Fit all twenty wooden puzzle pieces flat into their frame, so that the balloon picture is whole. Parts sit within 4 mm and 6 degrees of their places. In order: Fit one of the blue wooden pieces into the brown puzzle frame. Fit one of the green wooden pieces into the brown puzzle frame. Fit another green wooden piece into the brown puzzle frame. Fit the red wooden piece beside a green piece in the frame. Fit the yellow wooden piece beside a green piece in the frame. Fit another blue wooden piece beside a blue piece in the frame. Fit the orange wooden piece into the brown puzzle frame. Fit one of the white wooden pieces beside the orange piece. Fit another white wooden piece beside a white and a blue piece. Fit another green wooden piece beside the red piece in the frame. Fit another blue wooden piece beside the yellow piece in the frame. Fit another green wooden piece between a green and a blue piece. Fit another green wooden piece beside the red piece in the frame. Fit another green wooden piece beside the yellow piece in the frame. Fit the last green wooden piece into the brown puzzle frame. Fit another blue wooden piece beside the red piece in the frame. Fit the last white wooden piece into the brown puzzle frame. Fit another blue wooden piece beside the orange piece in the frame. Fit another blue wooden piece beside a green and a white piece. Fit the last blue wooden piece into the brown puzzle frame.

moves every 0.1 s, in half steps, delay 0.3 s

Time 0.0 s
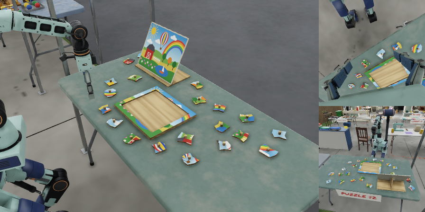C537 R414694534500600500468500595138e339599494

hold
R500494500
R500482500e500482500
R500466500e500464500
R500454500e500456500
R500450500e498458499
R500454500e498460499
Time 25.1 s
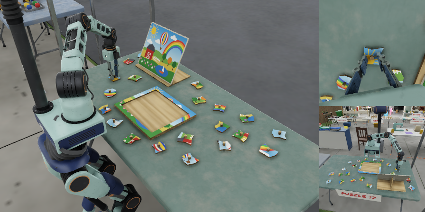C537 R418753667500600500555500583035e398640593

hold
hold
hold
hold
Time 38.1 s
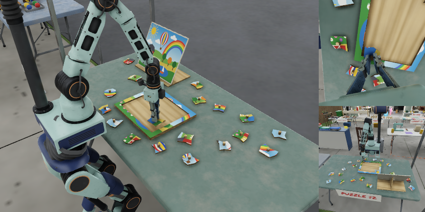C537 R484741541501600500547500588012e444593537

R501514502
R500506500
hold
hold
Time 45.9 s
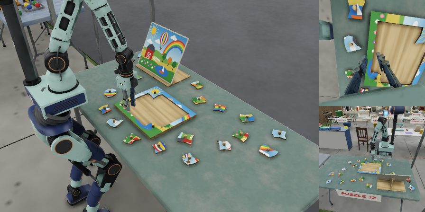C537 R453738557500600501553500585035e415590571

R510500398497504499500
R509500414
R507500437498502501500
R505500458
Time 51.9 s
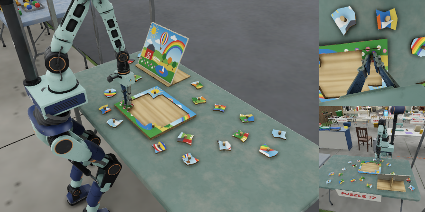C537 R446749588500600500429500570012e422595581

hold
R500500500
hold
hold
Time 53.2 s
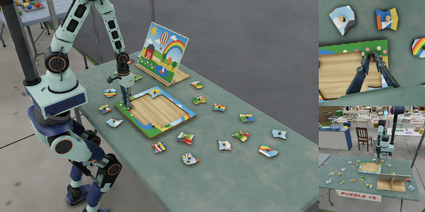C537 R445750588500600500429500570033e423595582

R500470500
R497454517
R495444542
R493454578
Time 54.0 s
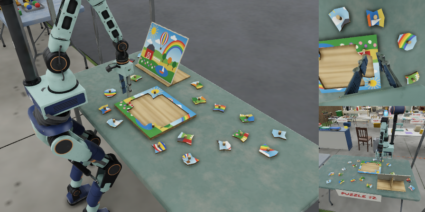C537 R444738604501600500429501570035e409589586

R485500630
R486500631
R488500630
R487500628
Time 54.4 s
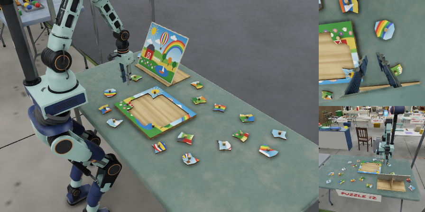C537 R442738632501600499428501570035e407593601

R487500628503498501500
R487500628
R488500630
R488500630
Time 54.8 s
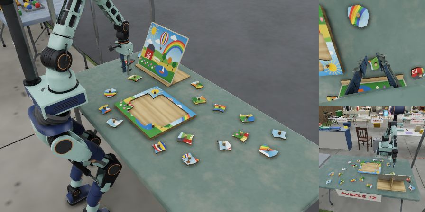C537 R439738660500600499428501569035e405601615

R489500632
R488500630
R488500627
R489500617
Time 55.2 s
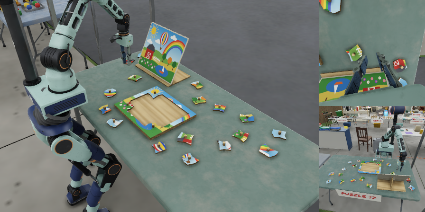C537 R437738689500600499428501569035e404613629

R492500601
R495498577
R497500556
R498500533
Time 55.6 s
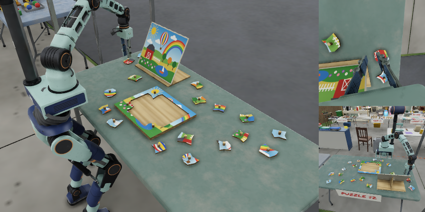C537 R435738714500600499428501569035e403631641

hold
hold
hold
hold
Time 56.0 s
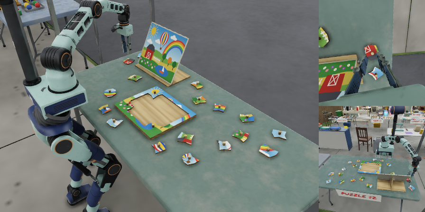C537 R434738722500600500428501569035e403640645

R503518501
R506536501
R503554501
R503556501
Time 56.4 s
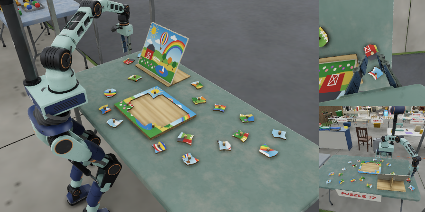C537 R434739722500600500428500569035e403640645

R500550500
R501536502
R500518500
hold
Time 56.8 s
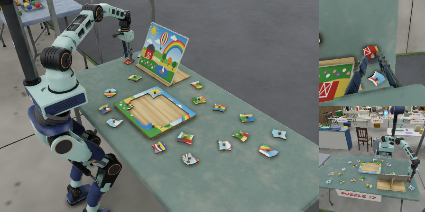C537 R435751722500600500428500569035e404647646

hold
R500500500500500500466
hold
hold
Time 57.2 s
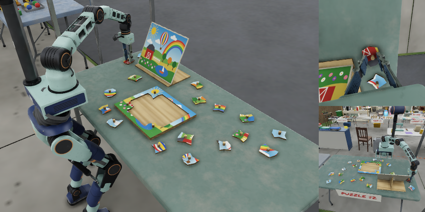C537 R435753722500600500428500569035e404648647

hold
hold
hold
hold
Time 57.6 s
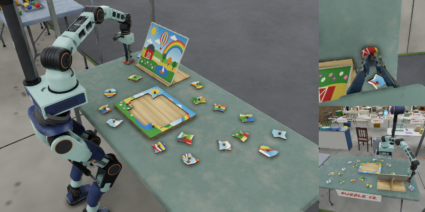C537 R435753722500600500428500569013e404648647

hold
R500484500
R499466496
R504448478500502500500
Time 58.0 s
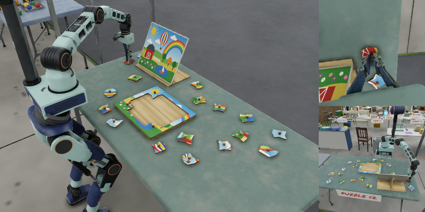C537 R435753722500600500428500569013e404648647

R510444454500506500500
R517454423498508501500
R520470396498508501500
R525486381498508501500
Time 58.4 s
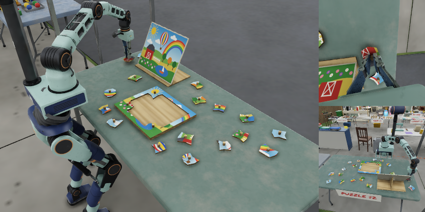C537 R436744717501600501429500570012e404636643

R524496379498510501500
R524502376498510501500
R526502375497510499500
R525500378497510499500
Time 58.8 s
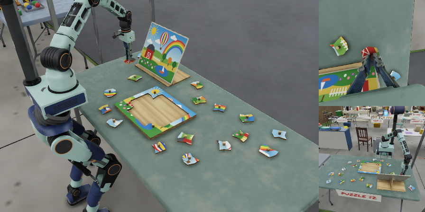C537 R440739693500600501434499575012e406617630

R525500378497510502500
R524500376498508501500
R525500378498508501500
R524500376498510501500
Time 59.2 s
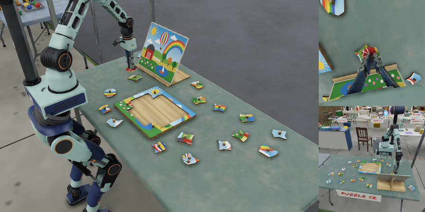C537 R446740666500600501440500580012e408605618

R525500378498510501500
R525500378497510499500
R525500381497510499500
R525500378498510501500
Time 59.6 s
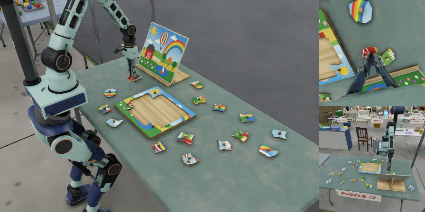C537 R450740639500600501446499584012e412598604

R526500383500510500500
R522500395497508499500
R517502415497506499500
R511508439
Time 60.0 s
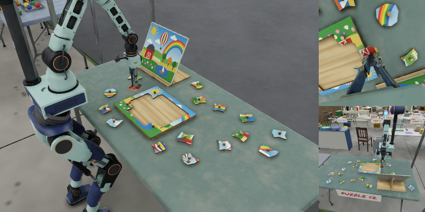C537 R455739612500600501452499588012e415594592

R508516463500504500500
R503526483
R501534494
R500528500
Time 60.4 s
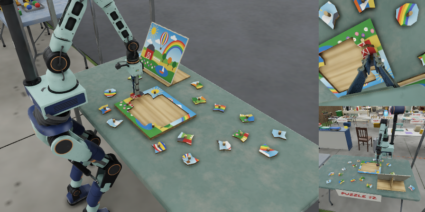C537 R458741598500600501455500589013e418594585

R501516502
R501506502
hold
hold
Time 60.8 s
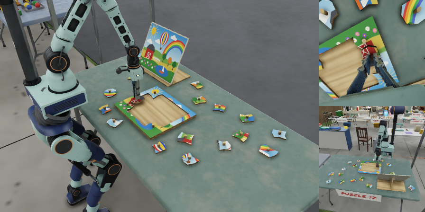C537 R458747598500600500456500590012e422597587

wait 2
R499502498
R499504498
R499508498
R500510500
R498508501
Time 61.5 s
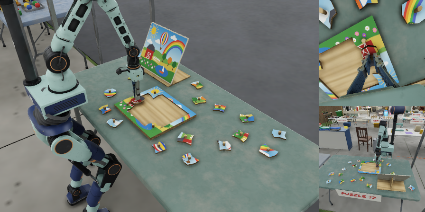C537 R458747598500600500456500590012e423597587

R497506499
R496506501
R497508499
hold
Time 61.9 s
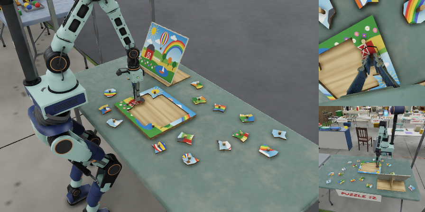C537 R458749598500600500456500590012e424598587

R498502501
R500500500
hold
hold
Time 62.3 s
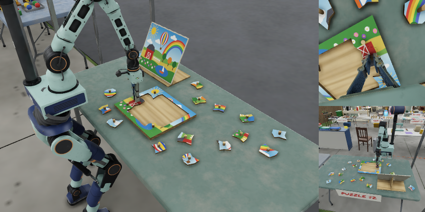C537 R457750597500600500456500590012e425599588

hold
hold
hold
R500500500500500500522
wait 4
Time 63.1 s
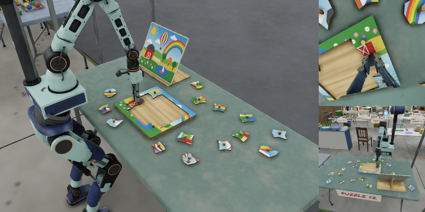C537 R457750597500600500456500590024e425599588

hold
R500496500
R500482500
R505464504
R524448513501500497500
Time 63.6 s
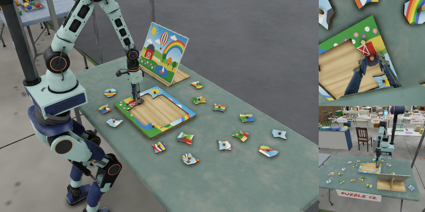C537 R457750597500600500456500590035e425599588

R551444525503500493500
R584462541504500492500
R608484554504500492500
R616498559504500492500
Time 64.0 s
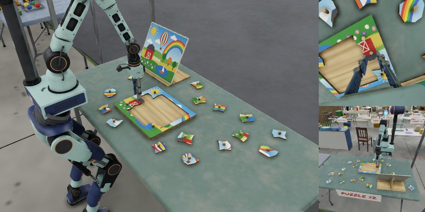C537 R463740600503600501456500590035e418594586

R620500561505500489500
R620500561506500488500
R619500559506500488500
R620500558506500488500
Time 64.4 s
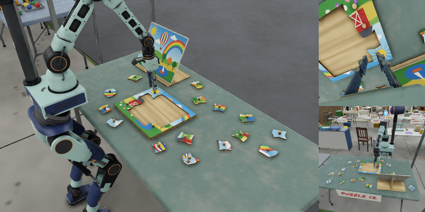C537 R487738612509600504456500590035e427601590

R620500558506500488500
R620500558506500488500
R615500557506500488500
R604500552506500488500
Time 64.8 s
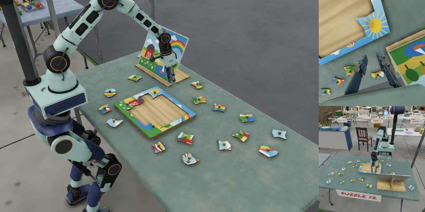C537 R513738624516598508455500590035e438614595

R587500542505500489500
R564500529504500492500
R542500519503500493500
R521500510
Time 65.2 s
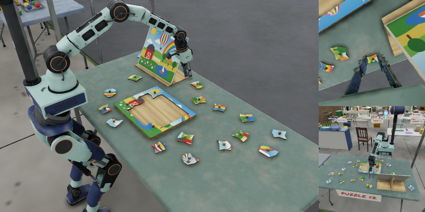C537 R536738635522597511455500589035e447630599

hold
hold
hold
hold
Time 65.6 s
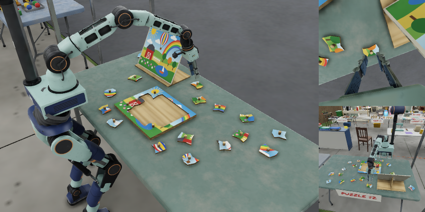C537 R541738638524596512455500589035e449635600

R505518504
R511538505
R513554505
R516554506
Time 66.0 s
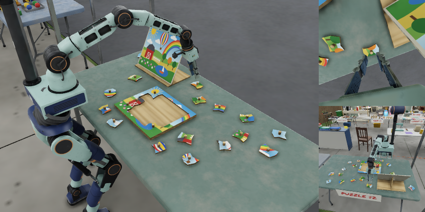C537 R542739638525596512455500589035e450636600

R513546505
R511536505
R504518502
hold
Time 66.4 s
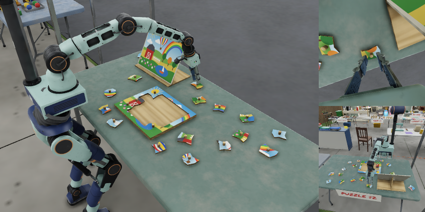C537 R545750639524596512455500589035e453647601

R500498500502500499500
R500498500502500499466
R502500499
hold
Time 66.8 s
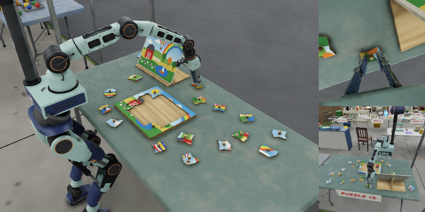C537 R545752639525596512455500589035e453649601

hold
hold
hold
hold
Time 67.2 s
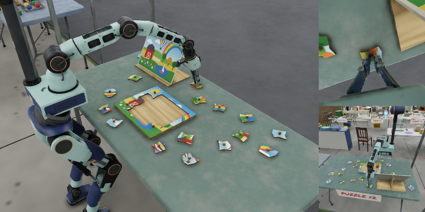C537 R545752639525596513455500589013e453649601

hold
R500484500500502500500
R497466495498506501500
R487448477499516503500
R475444457499526506500
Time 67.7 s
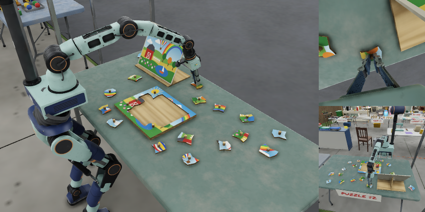C537 R545752639525596512455500590013e453648601

R458454429500536507500
R446472404498544508500
R438488390499548506500
R438498385497548507500
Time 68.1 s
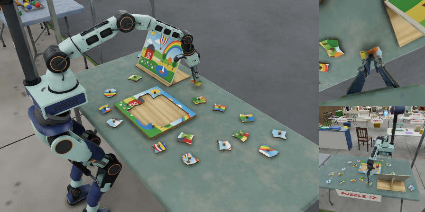C537 R542741633525597509469499595013e448633599

R437502388496548505500
R438502390498548504500
R437500388497548502500
R438500385497548502500
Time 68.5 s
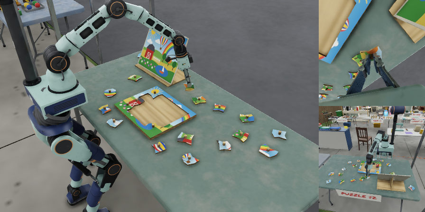C537 R528739609523597500504499600013e441618596

R439502387496546501500
R439502387497546499500
R439500387496548498500
R442500392496546498500
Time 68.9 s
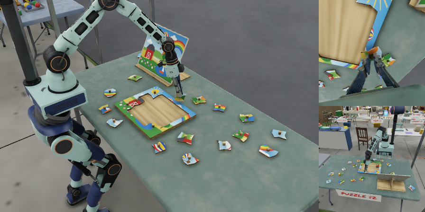C537 R514739585521597491539500592013e435609592

R446500401495542496500
R455502417496534498500
R469508444496524498500
R482516464496516498500
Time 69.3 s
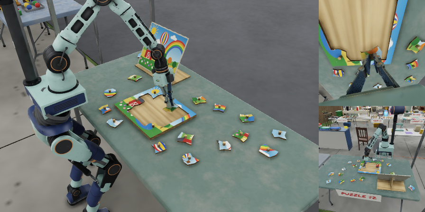C537 R500739561518597483568500574013e432605589

R491528484499510498500
R497534495
R500528500
R501516502
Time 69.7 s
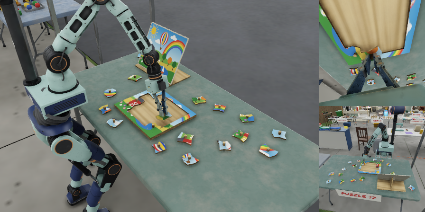C537 R494741550517596478579500561013e433606589

hold
hold
hold
hold
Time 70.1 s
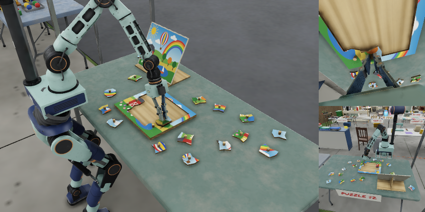C537 R494747550517596478580500560013e435608588

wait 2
R501502502
R501506502
R500508500
R501508497
R501508497
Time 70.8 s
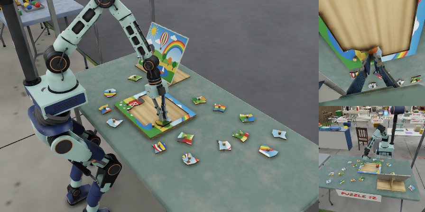C537 R494747550517596478580500560013e436609588

R501506497
R499506498
R499506498
hold
